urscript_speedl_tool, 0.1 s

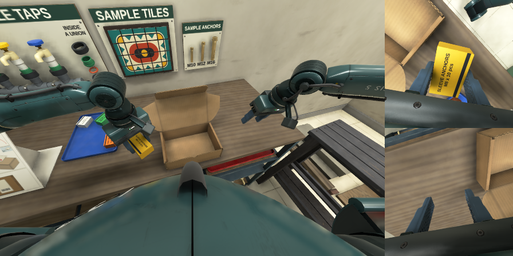R 225 351 339, -22 94 26, -95 -14 -27, 55. L -178 366 237, -1 100 1, -69 0 -72, 50. Base. Head 0 50. Camera 1314, 0 77 64, 100 0 0

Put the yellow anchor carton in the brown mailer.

speedl(in_tool([0.000, 0.000, 0.000, 0.00, 0.00, 0.00]), a=5) # right
rq_move(127) # right
speedl(in_tool([0.134, -0.130, 0.027, -0.05, 0.02, 0.71]), a=5) # left
rq_move(151) # left
set_base([0.000, 0.000, 0.00])
set_head([0.00, 0.00])
